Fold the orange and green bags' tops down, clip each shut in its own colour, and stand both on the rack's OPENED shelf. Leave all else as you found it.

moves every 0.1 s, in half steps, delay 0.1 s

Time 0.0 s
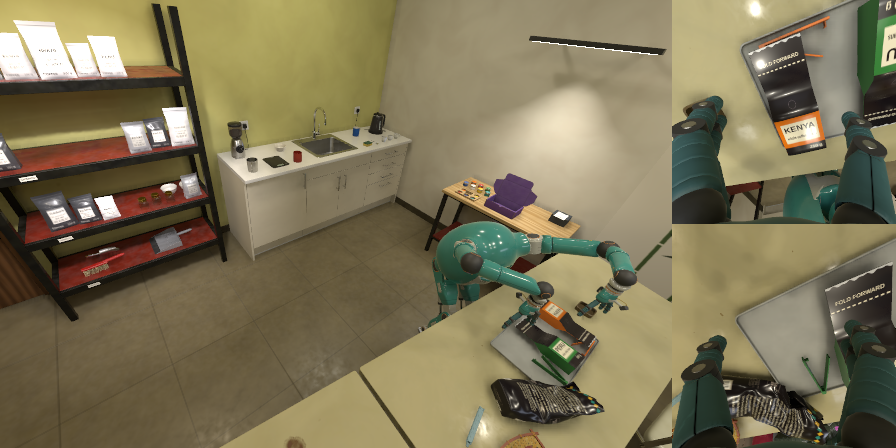C536 R736775448500600500597500523126t500425646i512574647m488574647e667709475 L832765462500600500403500476126t500575645i512426647m488426647e872718526

hold
B500499505
B500497516
B500494532
B500491546
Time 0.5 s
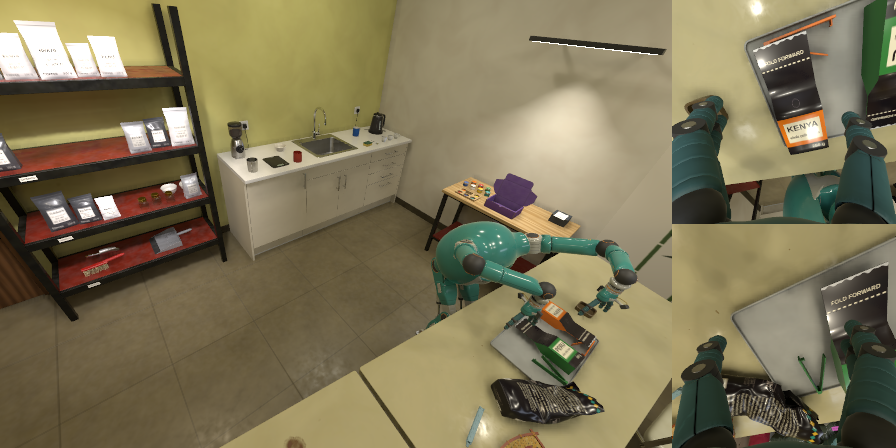C536 R739775447500600500596500527126t500425646i512574647m488574647e669709473 L835765465500600500404500473126t500575645i512426647m488426647e872718528

B500489558
B500488566
B500488570
B500488569
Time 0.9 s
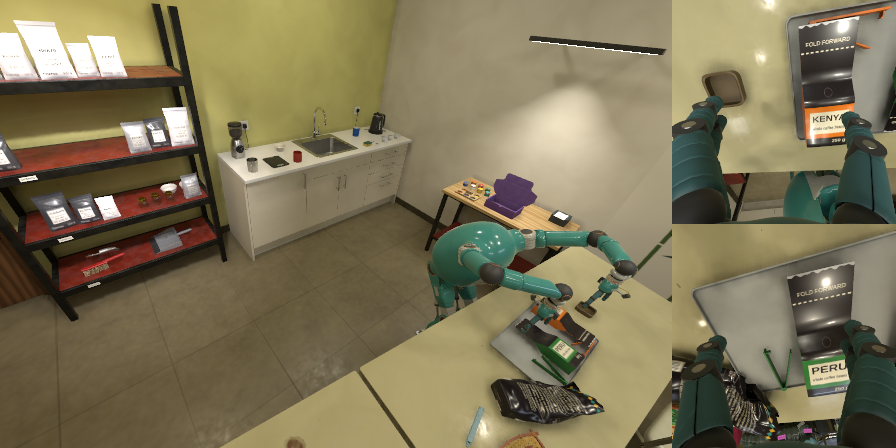C536 R758775447500600500590500544126t500425646i512574647m488574647e683709460 L849765482500600499410500456126t500575645i512426647m488426647e874718548

B500488565
B500489558
B500491547
B500494532
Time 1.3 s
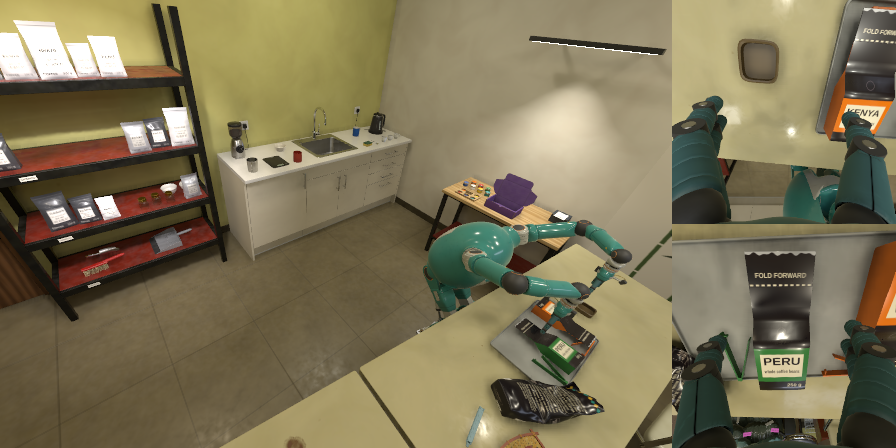C536 R778775450500600500580500560126t500425646i512574647m488574647e702709448 L861765501500600499420500440126t500575645i512426647m488426647e872718573

B500497516
hold
hold
hold
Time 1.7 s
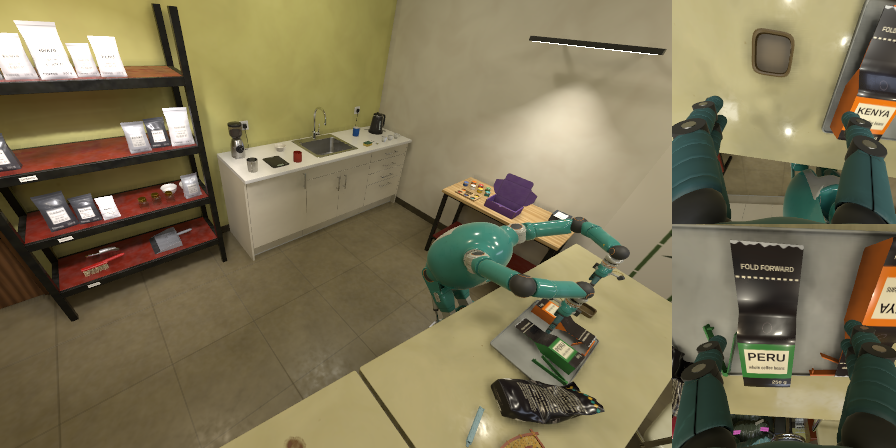C536 R782775451500600500577500563126t500425646i512574647m488574647e708709445 L863765506500600499423500436126t500575645i512426647m488426647e871718580

hold
R494496494 L475504494497500497500
R487492487 L446508486491502495500
R481488483 L419512477488502492500
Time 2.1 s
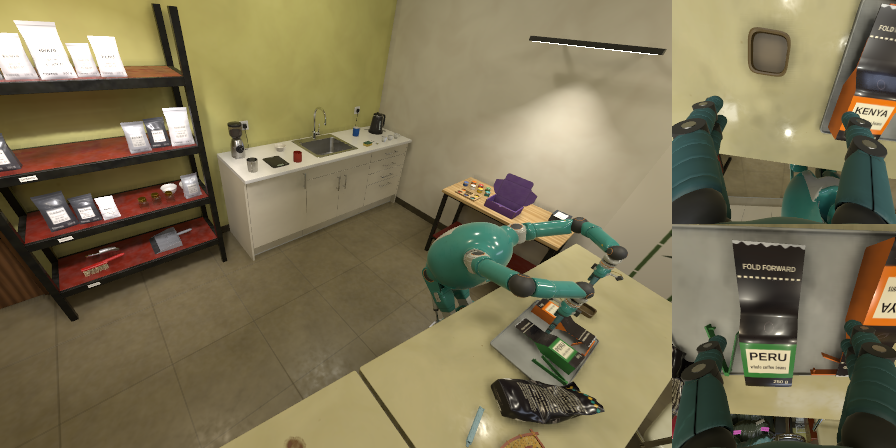C536 R781775450500600500578500563126t500425646i512574647m488574647e708709446 L859765505501600498423500437126t500575645i512426647m488426647e871718580

R475484479 L405516470487502489500
R471482473 L399518461487504489500e483484452
R468480470 L401516456484504490500e477482444
R466478469 L405516451484502490500e470484433
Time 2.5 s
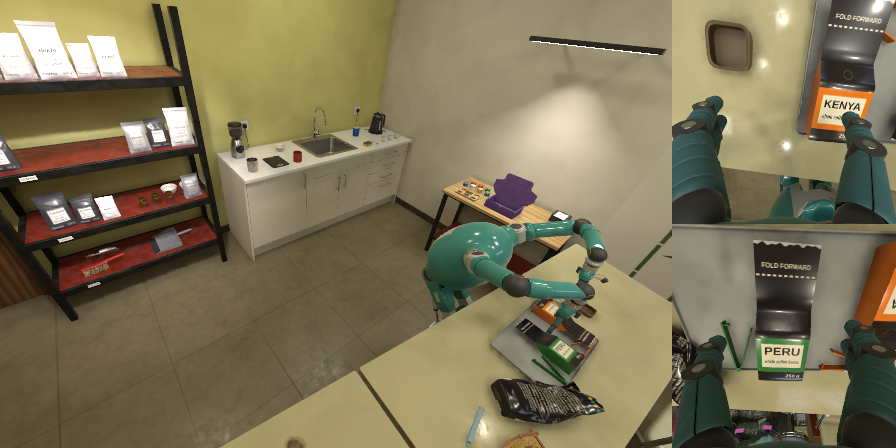C536 R776771445500600500577500563126t500425646i512574647m488574647e702709445 L839769497509599488421500439126t500575645i512426647m488426647e868716572

R466478469 L409518446484502490500e464488425
R465478467 L411518440484504490500e458490420
R465480467 L413518439484504490500e451492420
R467480468 L414516437484504490500e443494419
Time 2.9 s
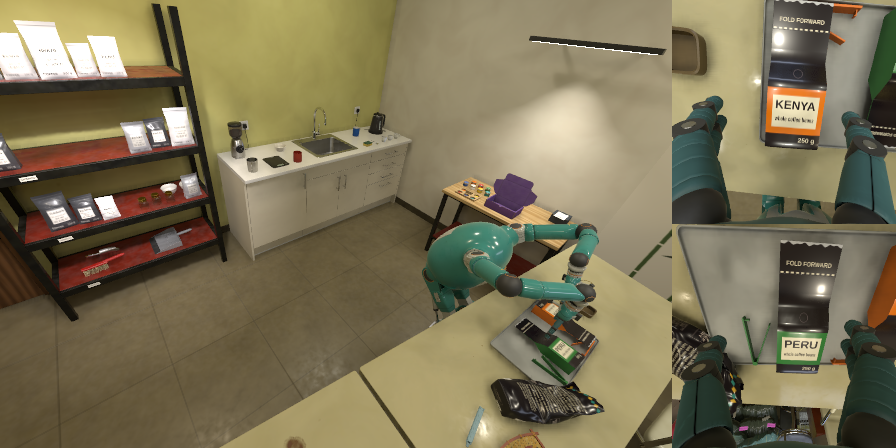C536 R768766438500600500577500563126t500425646i512574647m488574647e695710446 L819773484516596476420499440126t500575645i512426647m488426647e861713556

R466478469 L414516435484502490500e436496421
R464478469 L415518433484502490500e429500423
R465478467 L418516432482504490500e425504428
R466478469 L423516427482504490500e423508434
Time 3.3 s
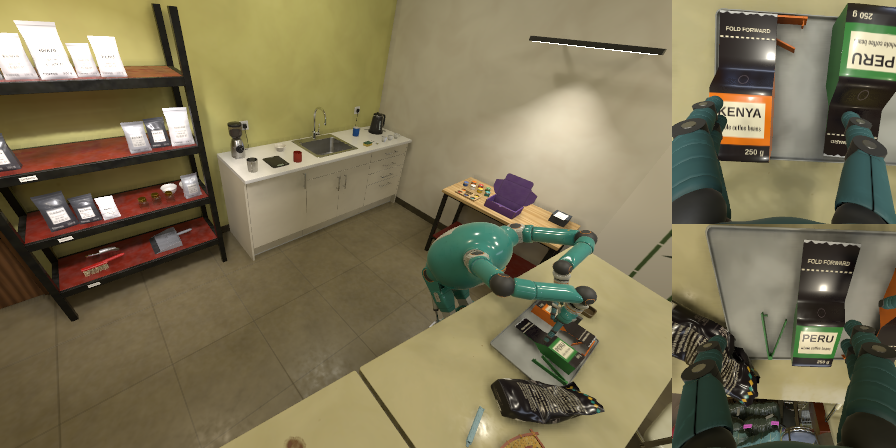C536 R761762431500600500577500563126t500425646i512574647m488574647e689711447 L800776469523591465419499442126t500575645i512426647m488426647e846712538

R469480473 L429518423484502490500e419512439
R473484474 L435516417485502493500e419518445
R478486478 L444514416485504493500
R484488484 L459512429487504494500
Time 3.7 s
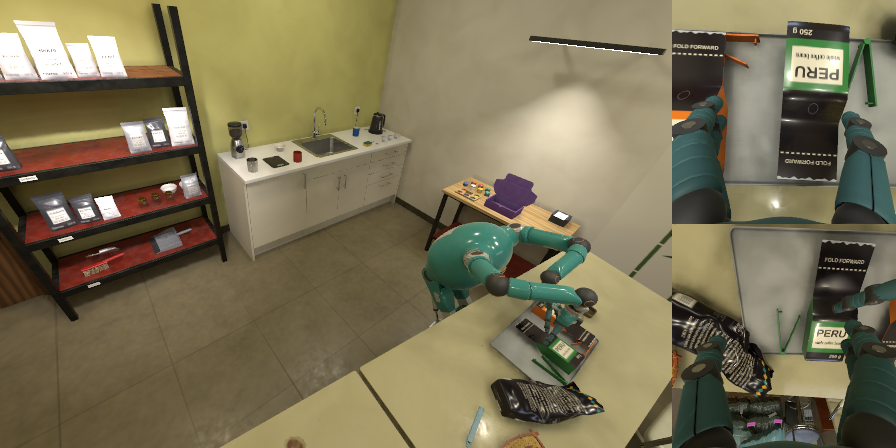C536 R754758425500600500577500563126t500425646i512574647m488574647e685712447 L785780452529585455417498444126t500575645i512426647m488426647e829715524

R489490488 L471510448491502495500
R494496494 L486504472
hold
hold
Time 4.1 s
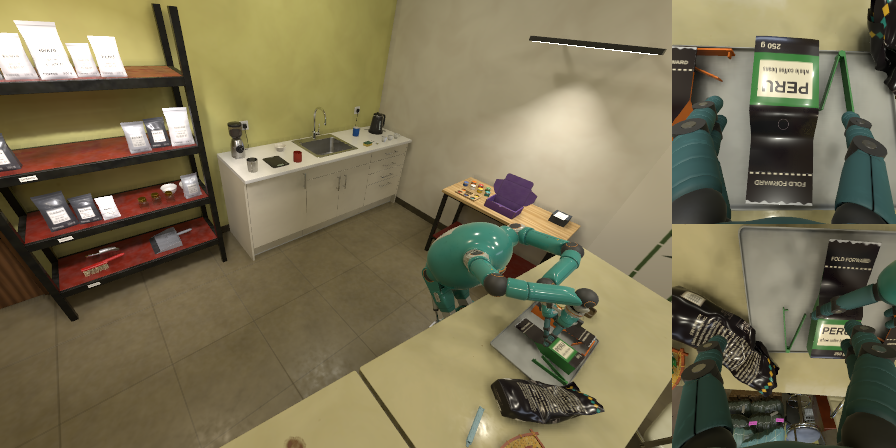C536 R752756423500600500577500563126t500425646i512574647m488574647e683712448 L780781442531581451417498445126t500575645i512426647m488426647e818719518

L502500501498500499500
hold
hold
L506518489498502499500
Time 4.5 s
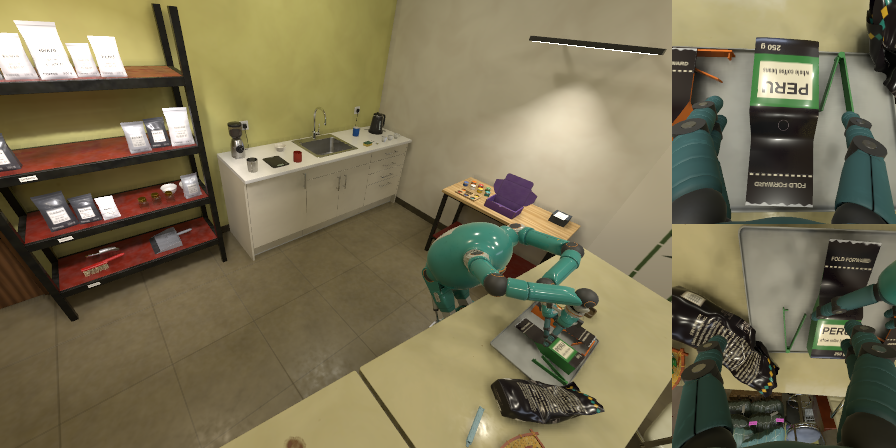C536 R752756423500600500577500563126t500425646i512574647m488574647e683712448 L780781442531581450417498445126t500575645i512426647m488426647e818719518

L514536477494502498500
R500500500 L517546470494502498500
L517548468
L517546470498500499500
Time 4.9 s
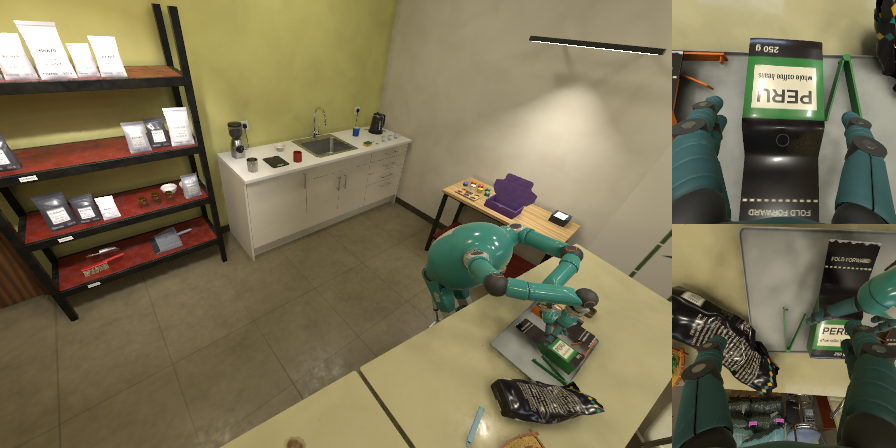C536 R752756423500600500577500563126t500425646i512574647m488574647e683712448 L783789437531579447416497446126t500575645i512426647m488426647e819723517

L518540472
L514532477
L510524484
L504514493
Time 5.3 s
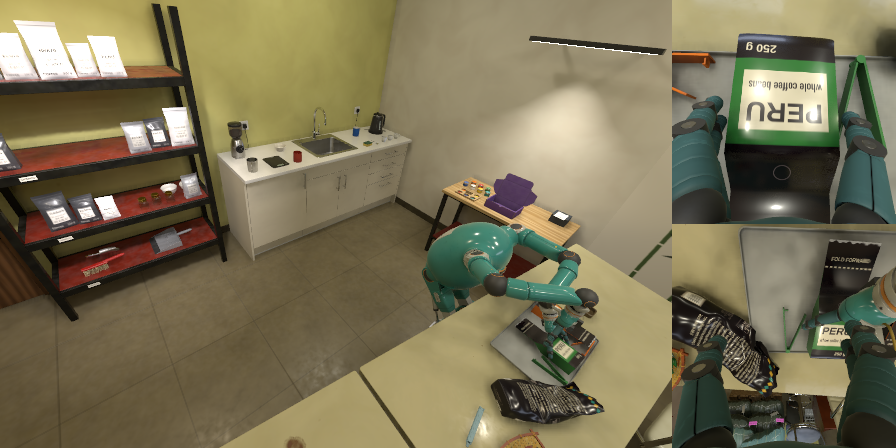C536 R752756423500600500577500563126t500425646i512574647m488574647e683712448 L787797431532579447416497446126t500575645i512426647m488426647e818730515

hold
hold
R501502496t500504500i500496500m500496500 Lt500496500i500504500m500504500
R503504492t500512500i500488500m500488500 Lt500495500i500505500m500505500
R501504492 Lt500495500i500505500m500505500
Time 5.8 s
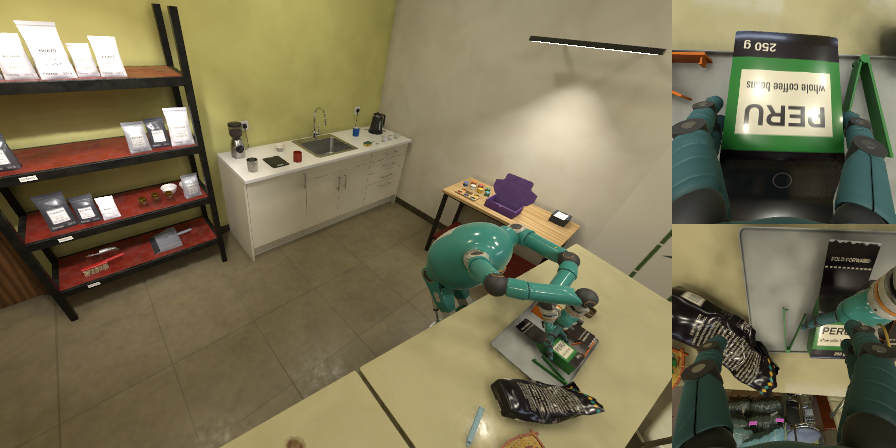C536 R752756423500600500577500563126t500426646i512573647m488573647e683712448 L787798431532578447416497446126t500574646i512427647m488427647e818731514

R501504492500502500500t500510499i500490499m500490499 Lt500496500i500504500m500504500
R501504492t500507499i500490499m500490499 Lt500496500i500504500m500504500
R503506491t500506500i500489500m500489500 Li500504500m500504500
R504506489t500506500i500495500m500495500 Lt500497500i500504500m500504500
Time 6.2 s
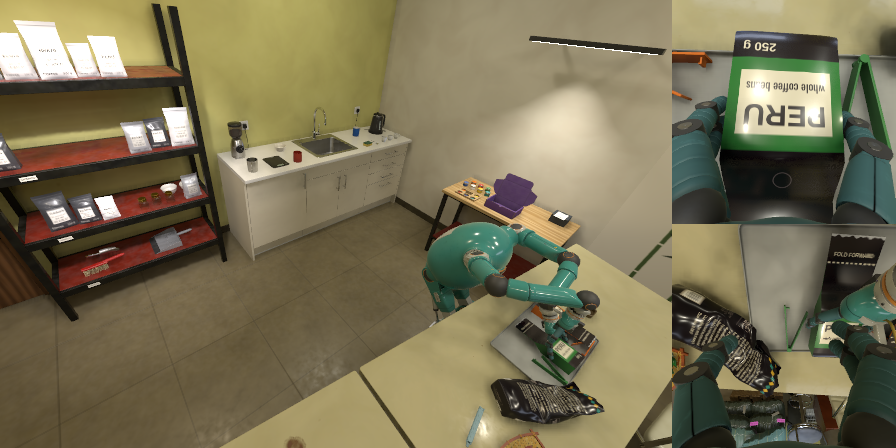C536 R752757421500600500578500563101t500440645i512558647m488558647e684713447 L787798431532578447416497446117t500568646i512434647m488434647e818731514

R502506488500502500500t500506500i500495500m500495500 Lt500497500i500504500m500504500
R502506488t500502500i500499500m500499500 Lt500497500i500504500m500504500
R504506489i500495500m500495500 Lt500497500i500504500m500504500
R505506487498502499500t500501500i500498500m500498500 Lt500497500i500504500m500504500
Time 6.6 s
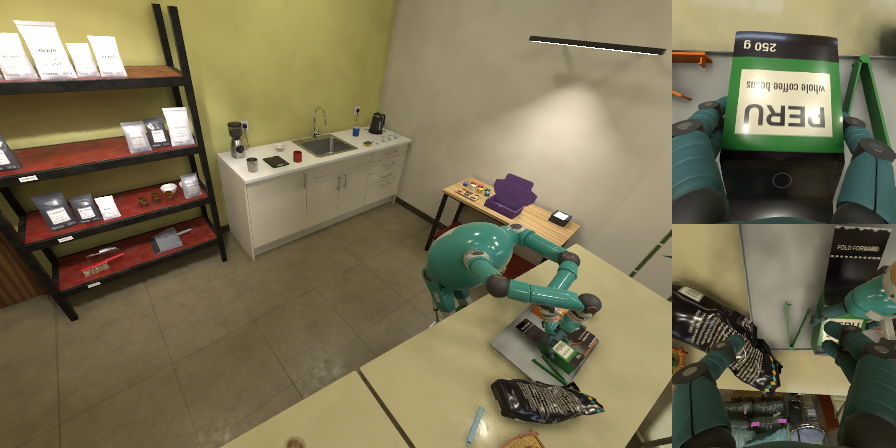C536 R753758418500600500579500562088t500446645i512551646m488551646e685713447 L787798431532578447416497446108t500564646i512439647m488439647e818731514

R505506487t500501500i500499500m500499500 Lt500497500i500504500m500504500
R503506486500502500500t500506500i500497500m500497500 Lt500500499i500499500m500499500
R503508486t500503500i500501500m500501500 Lt500497501i500503501m500503501
R505508487500502500500i500501500m500501500 Lt500491502i500508501m500508501
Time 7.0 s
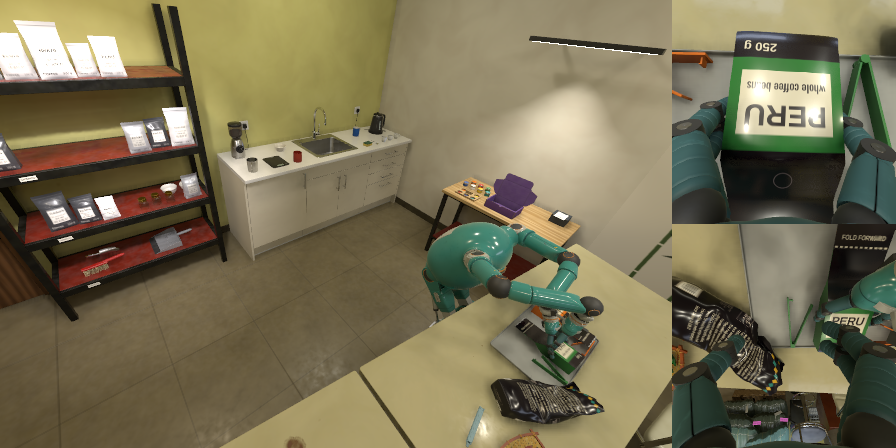C536 R754760415500600500579500561084t500447646i512549646m488549646e687713446 L787798431532578447416497446103t500561646i512441647m488441647e818731514

R505508487500502500500i500501500m500501500 Lt500487502i500511501m500511501
R505506487500502500500
R506506487500504500500 Lt500487501i500512501m500512501
R507508485 Lm500512501
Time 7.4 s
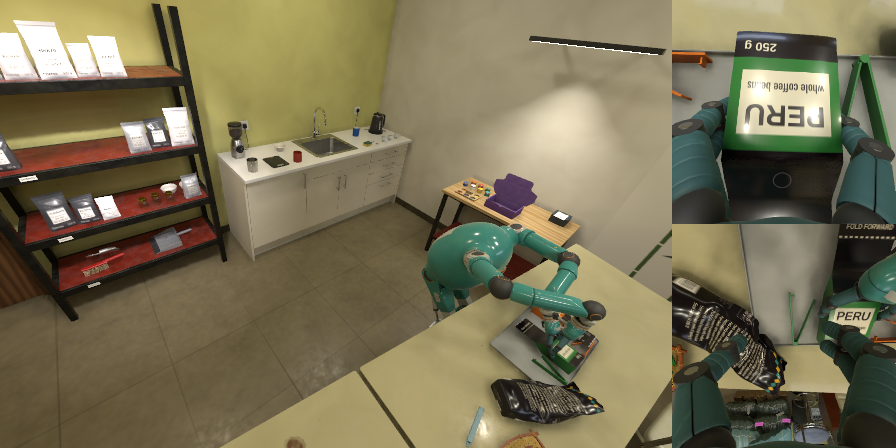C536 R755761412500600500580500560083t500449645i512549646m488549646e689714445 L787798431532578447416497446098t500558646i512443647m488443647e818731514

R507508485500502500500 Lt500488500i500512500
R506506487500504500500 Lm500511500
R508506488498504499500
R510506491498504499500e513494498
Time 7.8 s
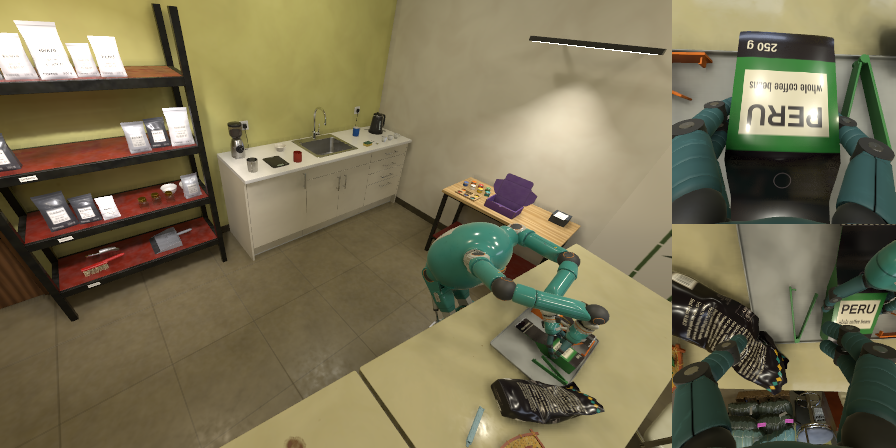C536 R756763409500600500582500557083t500449645i512549646m488549646e691714445 L787798431532578447416497446092t500555646i512446647m488446647e818731514

R511506491500506500500
R513508494500506500500 Lt500487500i500512500m500512500
R513510498500506500500 L500496500
R510510501500506500500 L498476499
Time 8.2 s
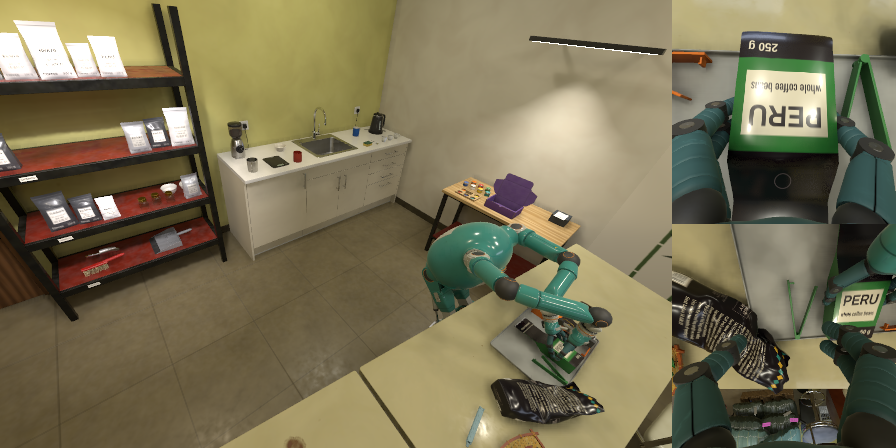C536 R759764408500600500584500554083t500449645i512549646m488549646e694714444 L787798431532578447416497446089t500553646i512448647m488448647e818731514

R508512503500504500500 L494454504502498501500t500487500i500511500m500511500
R507514504500502500500 L484440522506492502500
R506514506500502500500 L471438541511486506500t500486500i500512500m500512500
R506514508498502499500 L460442556513480511500
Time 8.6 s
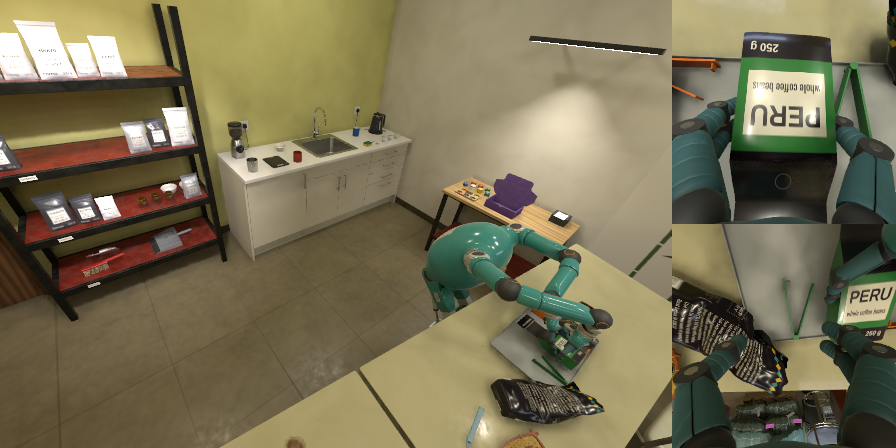C536 R761767408500600500586500552083t500449645i512549646m488549646e696714444 L785790433532580449417498444085t500552646i512450647m488450647e817726515

R504514508498502499500 L455448565516476514500
R504512508500502500500 L451452568520472515500
R504514508500502500500 L452454566521468518500
R503514510 L461462559520466522500
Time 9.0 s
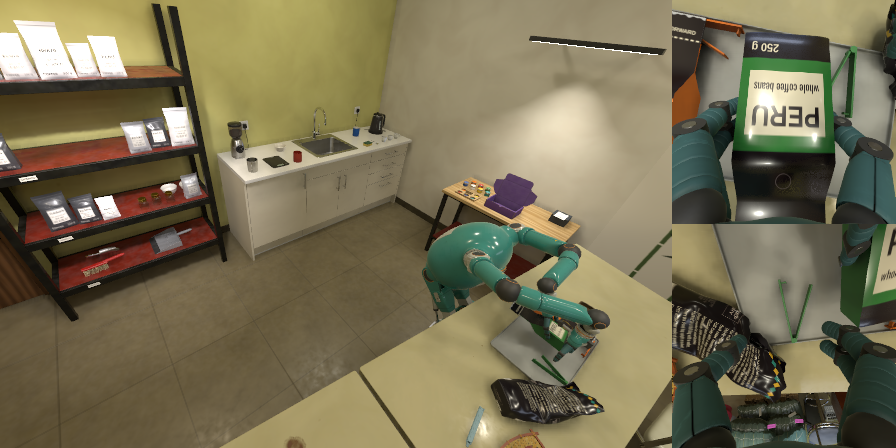C536 R762770410500600499586501550083t500449645i512549646m488549646e695715443 L776779446531588465429497430082t500550646i512451647m488451647e813719517

R501514509500502500500 L469474547519466524500
R502514507 L483486532519464525500
R502514507 L490492524518464527500
R501514509 L494496519516464529500
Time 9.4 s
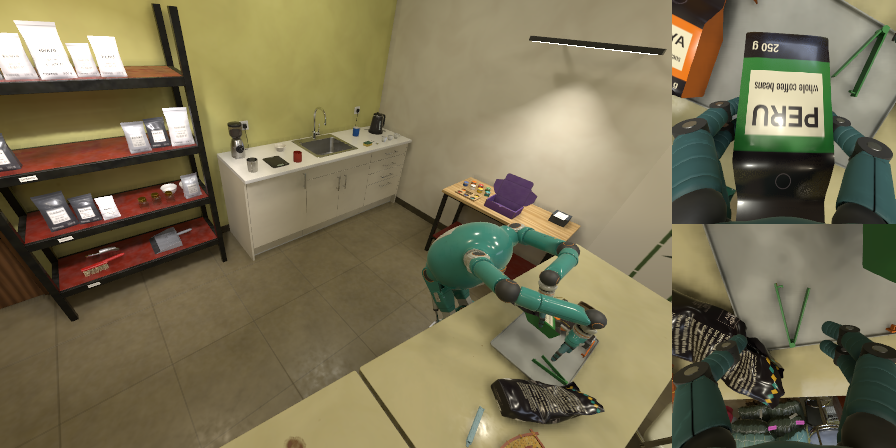C536 R762773411500600499587501549083t500449645i512549646m488549646e695716443 L768773457521597485450498414081t500550646i512452647m488452647e811718517

R503514510500502500500 L495498515511464529500
R501512509 L497498516509464529500t500486499i500512499m500512499e536510506
R501512509 L498498518509464530500e544510509
R501512509 L497500520506464532500e553514512
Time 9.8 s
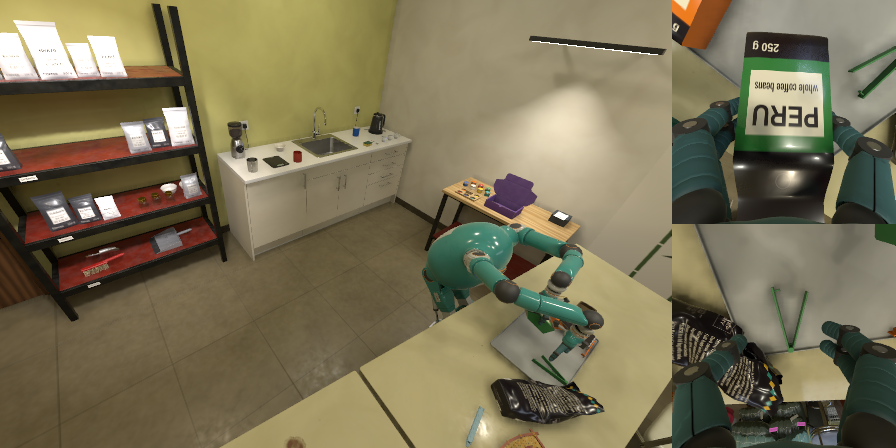C536 R763776413500600499588501548083t500449645i512549646m488549646e694716443 L767773461501600498476498403080t500549646i512452647m488452647e817721517

R502514507 L496500518504464531500
R502512507 L496498518502464530500
R502510507 L497498520500466532500
R502510507 L497500522497466533500
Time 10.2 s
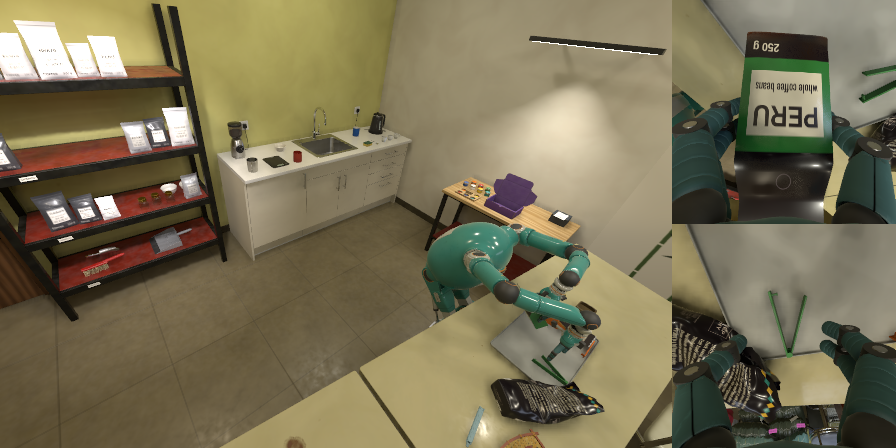C536 R763779415500600499588501548083t500449645i512549646m488549646e694717443 L765773465478598498504499400078t500548646i512454647m488453647e829724521

R502510507500502500500 L497500522495464532500
R502510507 L495500520492464529500
R500508506 L496502518490464528500
R501506504 L501504515490464530500
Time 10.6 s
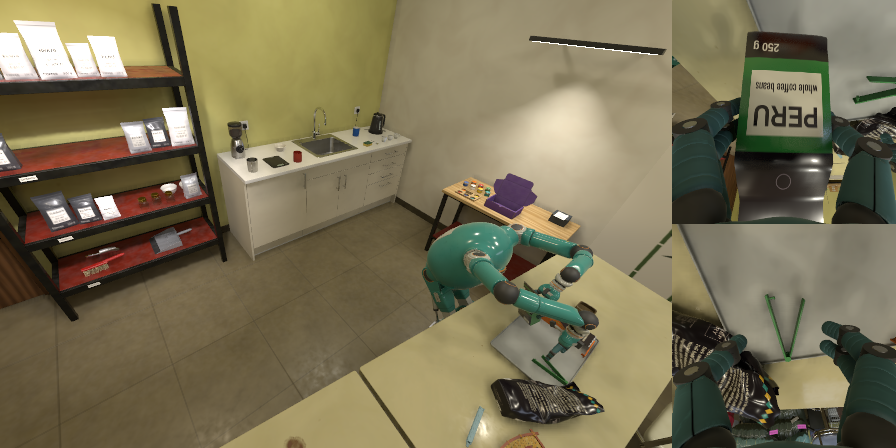C536 R764781416500600499588501547083t500449645i512549646m488549646e694718443 L764773469458590485531498405077t500548646i512454647m488454647e844729528

R501506504 L508508509488464530500
R502506505 L516512497487466527500
R501506503 L523516482485468525500
R501506503 L534522467484468522500
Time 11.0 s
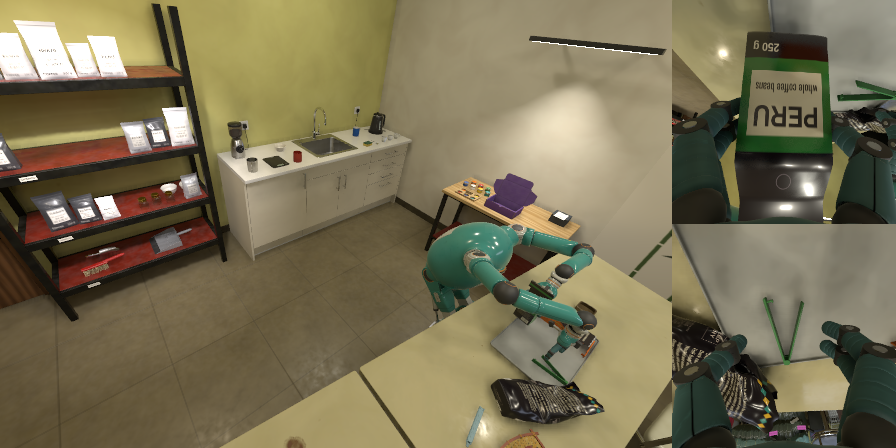C536 R764783417500600499588501548083t500449645i512549646m488549646e694718442 L765775470447577464555499417077t500548646i512454647m488454647e855733537

R501506503 L543526460482470521500
R501504503 L541526461485474518500
R499502502e501494503 L531518470489480513500e513526517
L517508482494490506500
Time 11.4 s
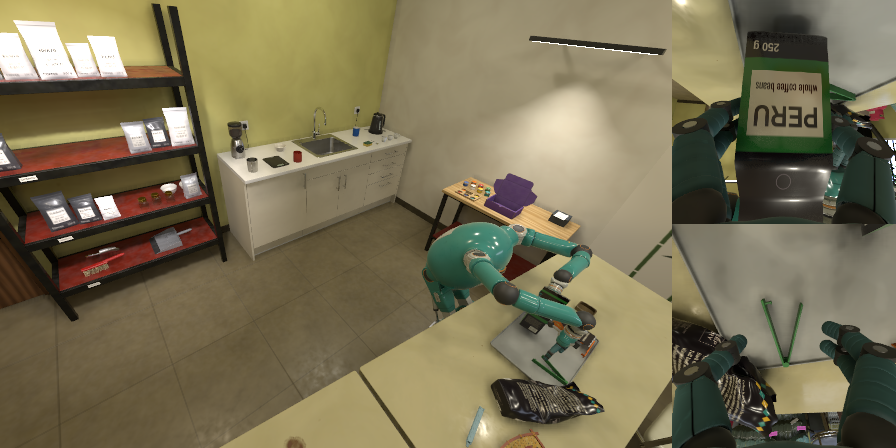C536 R764784418500600499588501548083t500449645i512549646m488549646e694718442 L773780462446563444572500431077t500548646i512454647m488454647e862741544

R499500502 L506502496
hold
hold
R497520501501502498500 L499510497501496496500
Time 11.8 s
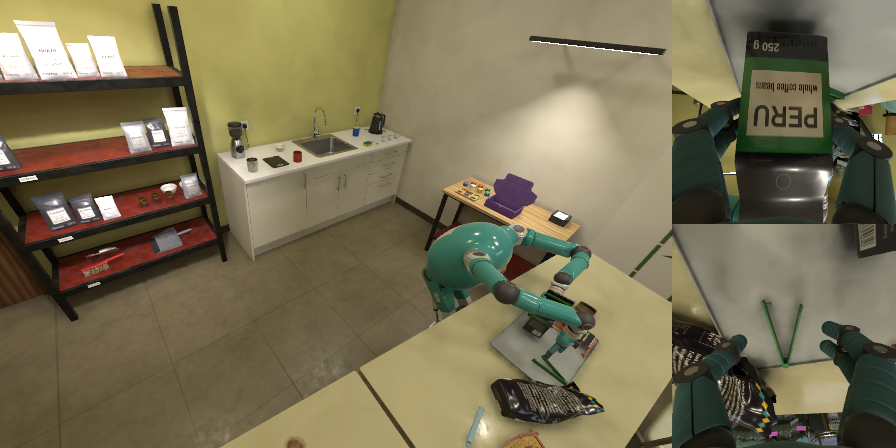C536 R764784418500600499588501548083t500449645i512549646m488549646e694718443 L776781460447559440575500434077t500548646i512454647m488454647e863743545

R497542503 L497522497503494492500
R495552502 L497524497503494492500
R497550501502500501500 L499520497
R499546502 L500518500
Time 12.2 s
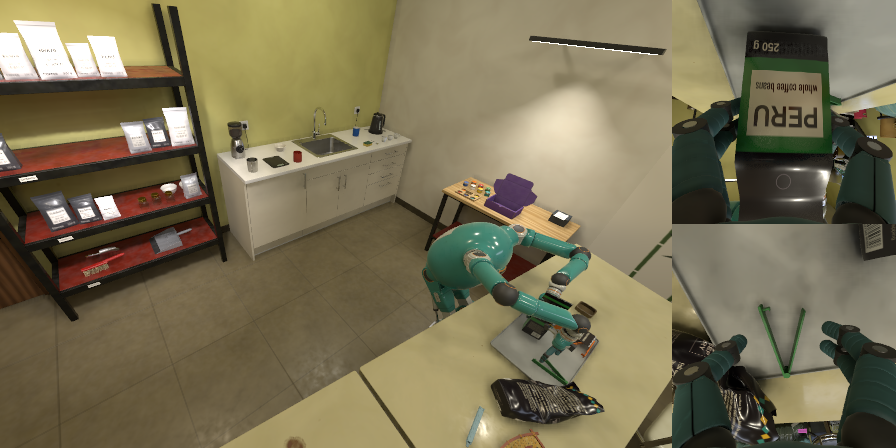C536 R763791419500600499588500547083t500449645i512549646m488549646e693720442 L775785459452562439577498437077t500548646i512454647m488454647e862744543

R500540500 L499516502
R500534500 L499512502
R500528500
R500518500 L501510498503500499500
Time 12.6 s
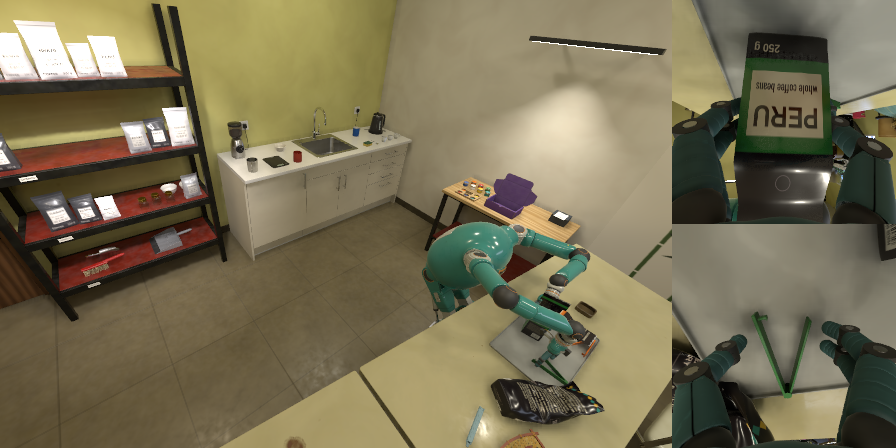C536 R763800419500600500588500547083t500449645i512549646m488549646e694723441 L775787460452562438578497437077t500548646i512454646m488454646e862746543

hold
hold
hold
hold
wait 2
